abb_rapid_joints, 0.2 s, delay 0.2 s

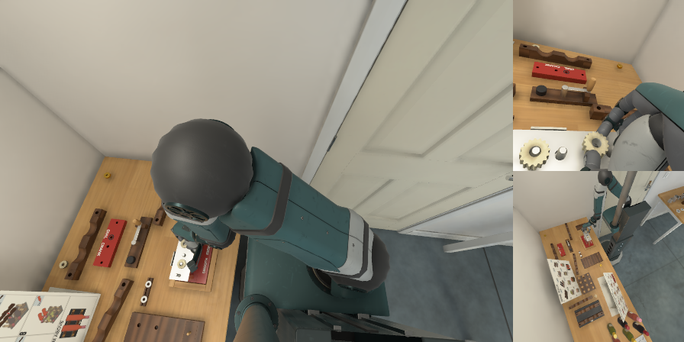R joints -80 38 142 -41 31, 104 409 176, -28 17 -94, 56 83 -1, 10, tips 18 29 107, 18 63 108, 6 45 63. Torso joints 798. Base. Head 4 64. Camera 2 178 929, 44 3 -90, 6 -100 0
MoveAbsJ [-79.6,38.4,141.9,-40.7,30.6], vmax, fine, tool0;
g_MoveTo 10.4;
Set_thumb [17.9,28.8,106.7];
Set_index [17.6,63.4,108.1];
Set_middle [6.3,45.0,63.3];
Set_torso [798.4];
Set_base [0.0,0.0,0.0];
Set_head [3.7,63.6];

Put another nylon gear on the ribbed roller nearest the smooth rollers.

MoveAbsJ [-79.7,40.3,141.3,-42.0,30.6], vmax, fine, tool0;
g_MoveTo 0.0;
Set_thumb [18.4,32.4,105.0];
Set_index [18.9,56.9,105.3];
Set_middle [6.3,45.0,63.2];
Set_base [-0.2,0.0,0.0];
